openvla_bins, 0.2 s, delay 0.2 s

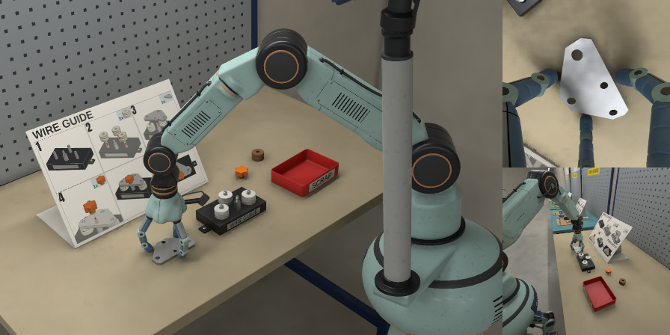R -197 183 1649, 0 85 53, -29 50 -81, 76, tips 0 -46 147, 40 23 147, -40 23 146. Base. Camera 1046, -1 -85 -53

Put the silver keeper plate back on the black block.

128 128 128 128 128 128 91 128 127 127 128 128 127 129 128 127 128 128 128
